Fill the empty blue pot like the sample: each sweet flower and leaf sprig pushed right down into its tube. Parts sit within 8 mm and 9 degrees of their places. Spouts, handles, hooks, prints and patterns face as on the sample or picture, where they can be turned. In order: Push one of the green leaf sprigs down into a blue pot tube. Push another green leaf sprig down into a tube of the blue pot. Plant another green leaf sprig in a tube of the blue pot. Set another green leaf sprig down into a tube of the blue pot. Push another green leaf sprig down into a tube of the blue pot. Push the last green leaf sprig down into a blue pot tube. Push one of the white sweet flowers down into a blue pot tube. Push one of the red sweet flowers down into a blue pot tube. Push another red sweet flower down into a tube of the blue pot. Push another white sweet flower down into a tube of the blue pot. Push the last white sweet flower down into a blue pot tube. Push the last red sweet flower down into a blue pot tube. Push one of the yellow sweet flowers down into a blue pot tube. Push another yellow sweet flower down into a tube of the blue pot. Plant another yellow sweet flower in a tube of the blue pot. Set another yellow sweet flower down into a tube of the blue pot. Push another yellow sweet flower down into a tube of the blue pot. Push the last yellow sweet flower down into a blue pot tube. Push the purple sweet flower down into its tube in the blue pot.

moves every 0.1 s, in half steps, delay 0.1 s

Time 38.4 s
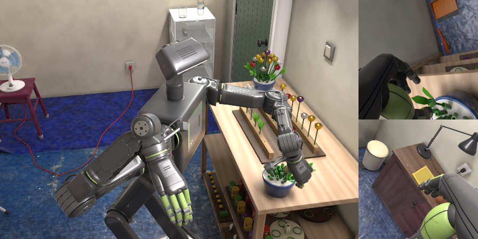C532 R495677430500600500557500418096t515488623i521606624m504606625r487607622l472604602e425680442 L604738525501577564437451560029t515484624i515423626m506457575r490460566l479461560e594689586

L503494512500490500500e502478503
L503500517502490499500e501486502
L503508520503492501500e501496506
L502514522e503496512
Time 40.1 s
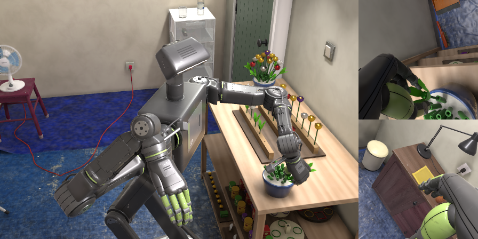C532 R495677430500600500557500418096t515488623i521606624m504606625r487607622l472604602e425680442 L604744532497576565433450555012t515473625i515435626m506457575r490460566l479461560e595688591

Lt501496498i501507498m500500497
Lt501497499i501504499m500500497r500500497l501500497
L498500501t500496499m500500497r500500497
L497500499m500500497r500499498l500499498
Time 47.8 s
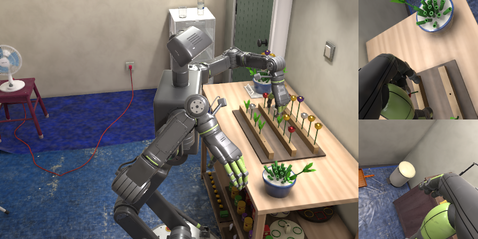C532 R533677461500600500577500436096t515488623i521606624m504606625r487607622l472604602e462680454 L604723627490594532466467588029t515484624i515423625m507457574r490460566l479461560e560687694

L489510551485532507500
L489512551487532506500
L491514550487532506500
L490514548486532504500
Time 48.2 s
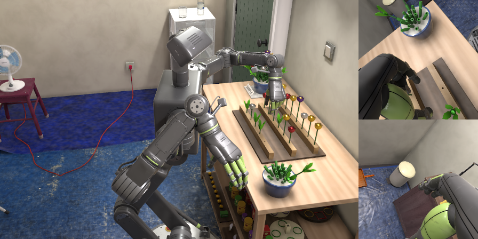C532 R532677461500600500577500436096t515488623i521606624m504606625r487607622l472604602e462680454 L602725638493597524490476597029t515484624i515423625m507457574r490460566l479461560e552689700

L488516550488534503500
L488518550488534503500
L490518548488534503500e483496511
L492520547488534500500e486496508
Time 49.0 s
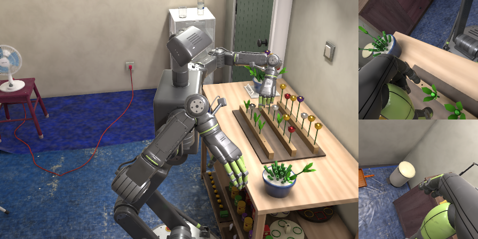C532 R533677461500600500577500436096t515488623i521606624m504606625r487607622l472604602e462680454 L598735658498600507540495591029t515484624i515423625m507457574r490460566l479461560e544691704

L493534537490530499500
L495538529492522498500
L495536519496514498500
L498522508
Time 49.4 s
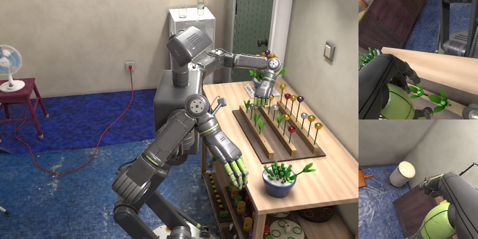C532 R532677462500600500577500436096t515488623i521606624m504606625r487607622l472604602e463680454 L597742664500600500556500583029t515484624i515423625m507457574r490460566l479461560e544693704

hold
hold
hold
hold
hold
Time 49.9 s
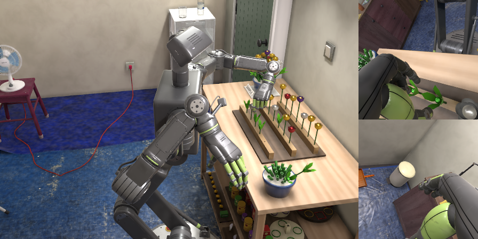C532 R533677461500600500577500436096t515488623i521606624m504606625r487607622l472604602e463680454 L596745665500600500558500581029t515484624i515423625m507457574r490460566l479461560e543693704

L501498497
hold
hold
hold
L497514507
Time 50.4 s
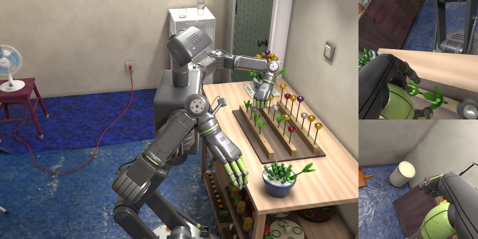C532 R533677461500600500577500436096t515488623i521606624m504606625r487607622l472604602e463680454 L597744665500600500558500581029t515484624i515423625m507457574r490460566l479461560e544693704

L494528513
L495538510
L498542504
L500540500
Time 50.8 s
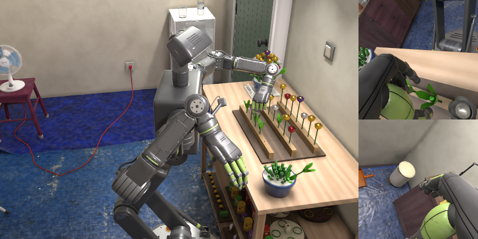C532 R532677462500600500577500436096t515488623i521606624m504606625r487607622l472604602e462680454 L596751667500600500558500581029t515484624i515423625m507457574r490460566l479461560e543695704

L500534500
L500520500
hold
hold
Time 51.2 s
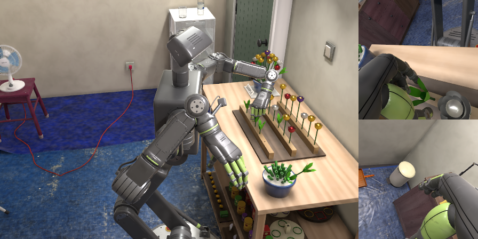C532 R533677462500600500577500436096t515488623i521606624m504606625r487607622l472604602e462680454 L596757667500600500558500581029t515484624i515423625m507457574r490460566l479461560e543697704

L497498499
hold
Lt500494500i500506500
Lt500488500i500512500
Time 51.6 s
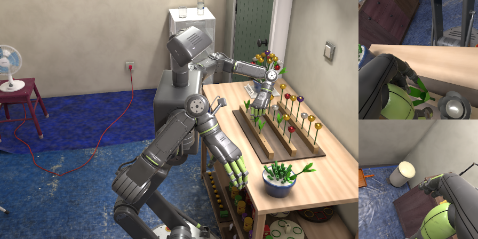C532 R532677462500600500577500436096t515488623i521606624m504606625r487607622l472604602e462680454 L596757667500600500558500581029t515484624i515423625m507457574r490460566l479461560e543697704

Li500512500
Lt499490500i500512500
Lt499491500i500506500
Lt500500499i500503499
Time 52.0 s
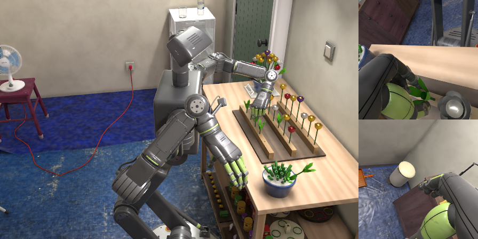C532 R533677462500600500577500436096t515488623i521606624m504606625r487607622l472604602e462680454 L596757667500600500558500581012t515473625i515435626m507457574r490460566l479461560e543697704

Lt501496498i501507497m500500497r500500498l500500498
Lr500500497l501500497
Lt501492498i501508498m500500497
Lm500500497r500500497l501499497
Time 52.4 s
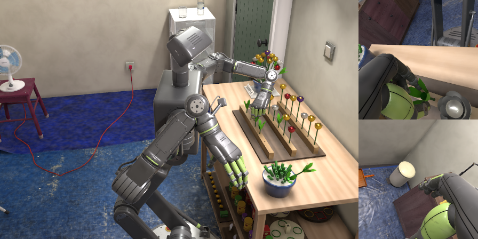C532 R532677462500600500577500436096t515488623i521606624m504606625r487607622l472604602e462680454 L596757667500600500558500581012t515473624i515437625m507456572r490460564l479461558e543697704

L500494500t501492499i501506499m500500497r500500497
L500472500m500500497r500500497l500500498
L500446500m500500497r500500497l500500498
L500420500
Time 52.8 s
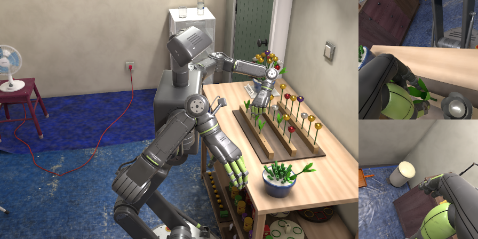C532 R533677462500600500577500436096t515488623i521606624m504606625r487607622l472604602e463680454 L596751667501600500558500581010t515472624i515437625m507456568r491460560l479460554e543695704

L499404498t501496499i501505499m500499498r499499499l500499499
L498396497502498496500t500497499i500505499m500500499r499498500e493468507
L493398488506496491500m500500501
L484422456507494489500r500499501l500500501
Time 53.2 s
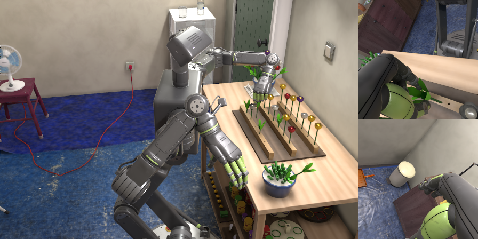C532 R533677462500600500577500436096t515488623i521606624m504606625r487607622l472604602e462680454 L596732666503600501557497582011t515472624i515437626m507456566r490459559l479460554e542691705

L478448422507494489500i501504499
L476470404507494489500
L476482397508494486500t501495499i501505499
L475488395506494487500t501493499i501506499r500500499
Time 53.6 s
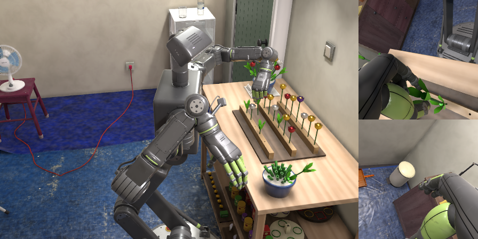C532 R532677462500600500577500436096t515488623i521606624m504606625r487607622l472604602e462680454 L591722649512599508553487584011t515473624i516437626m507456567r490458560l478460554e542688706

L475492395506492487500i501507498m500500499l501500499e540496478
L475496395506492487500t501493499i501508498m500500498r500499498e549494472
L474500396505494485500l500499498
L474502396505494485500
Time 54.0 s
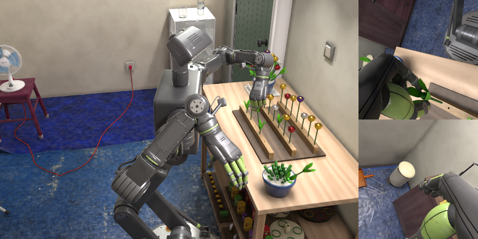C532 R532677461500600500577500436096t515488623i521606624m504606625r487607622l472604602e463680454 L585721623523596516546475585010t516472624i516438626m507456566r490458558l479459553e554688698

L476500397505494485500r500500499
L476504397506494487500i500506498
L476506397504494488500t500494499i500505499
L476506397503494486500t500495499i500504499m499500501r500500501l501501501
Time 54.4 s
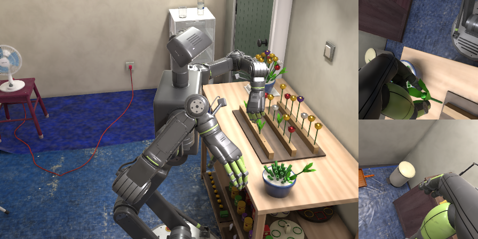C532 R533677461500600500577500436096t515488623i521606624m504606625r487607622l472604602e463680454 L581722603531593521540467586010t516472624i515438626m507456565r490458558l478459552e567687687

L475508398505494485500t500494499i501505499e566482394
L476510400505494485500i501507498
L477512399505494485500t500493498i501508498m500500499
L477514399505494485500r500500499l500499499
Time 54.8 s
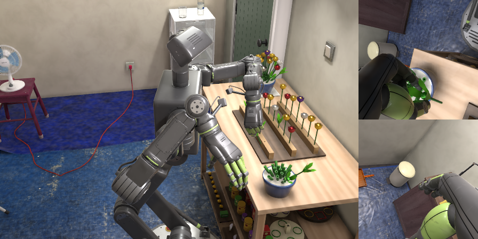C532 R533677461500600500577500436096t515488623i521606624m504606625r487607622l472604602e462680454 L576724581540588527532459586010t516472624i515438626m506456566r490458559l479460553e582684663

L479514400504494483500t501493498i501507498
L480518399502496485500
L481522401502496485500
L486526405503496486500
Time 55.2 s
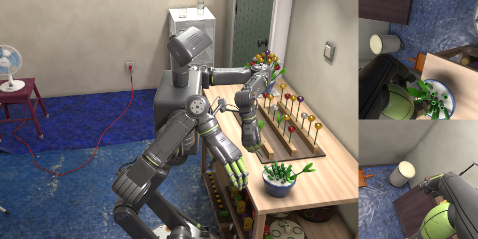C532 R533677461500600500577500436096t515488623i521606624m504606625r487607622l472604602e463680454 L572728558549581532523453585009t516471624i515438626m506456565r490458558l478459552e588682634

L493530413503498489500
L504532441500500493500
L511530472
L507518493500500500500
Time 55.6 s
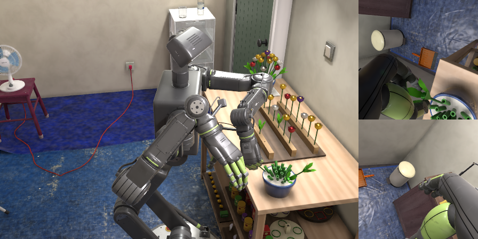C532 R532677461500600500577500436096t515488623i521606624m504606625r487607622l472604602e463680454 L572735541554577535518449584009t516471624i515438626m506456565r490458558l478459552e585683613

L504504502500500500500t500496499i501504499
Lm500500501r500500501l500501501
Lm500500502r500500502l500501502
Li500504499r500501502
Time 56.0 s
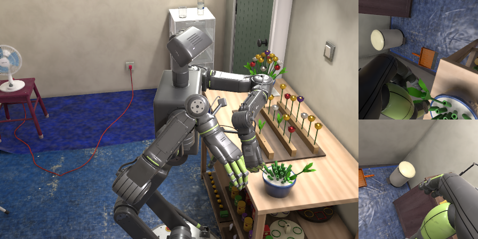C532 R533677461500600500577500436096t515488623i521606624m504606625r487607622l472604602e463680454 L573736541554577535518449584010t516472624i516438626m506456566r490458559l478459553e585684612

Lm500500502l501500501
L498498504
hold
hold
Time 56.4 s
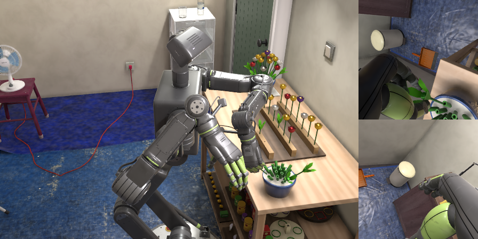C532 R533677461500600500577500436096t515488623i521606624m504606625r487607622l472604602e463680454 L573736541554577535518449584010t516472624i515438626m506456568r490459560l479460554e585684613

hold
L502504503
L506508506498500501500
L508510505496502500500
L508510505
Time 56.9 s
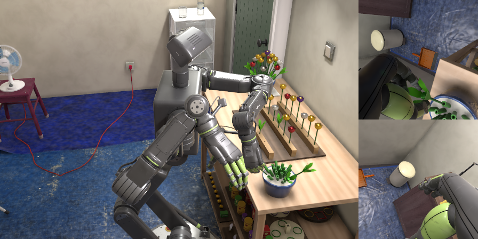C532 R533677461500600500577500436096t515488623i521606624m504606625r487607622l472604602e463680454 L574737541553577534518450585010t516472624i515438626m506456568r490459560l479460554e585685613

L506508506
L505506504
L505506504
L504506507
